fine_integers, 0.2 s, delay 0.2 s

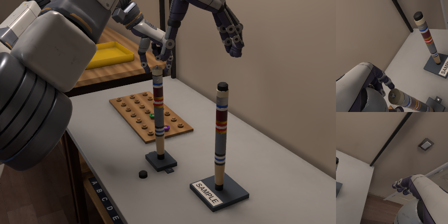R 556 -188 1226, 0 0 -100, 100 0 0, 96, tips 15 -12 123, 21 106 124, 4 106 125, -13 107 122, -28 104 102. L 543 212 1056, 0 0 -100, -98 18 0, 22, tips 15 -21 124, 16 -73 126, 6 -44 74, -10 -41 64, -22 -39 58. Base. Camera 386 -806 1424, 16 88 -44, 98 -19 -3
55554,-18818,122631,-22202,-22206,-1,9600,1495,-1202,12307,2111,10563,12425,395,10632,12533,-1254,10667,12163,-2811,10436,10223,54288,21152,105617,20048,-24137,0,2249,1528,-2063,12404,1561,-7266,12561,632,-4358,7398,-959,-4051,6432,-2152,-3945,5849,0,0,0

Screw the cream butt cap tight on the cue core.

55600,-18806,122620,-22202,-22207,2,9600,1492,-1200,12307,2112,10562,12425,393,10631,12533,-1256,10666,12164,-2812,10435,10223,54402,21174,105599,27965,-14289,0,2250,1531,-1999,12406,1554,-7314,12536,630,-4368,7419,-959,-4054,6556,-2127,-3950,5871,-3,10,0
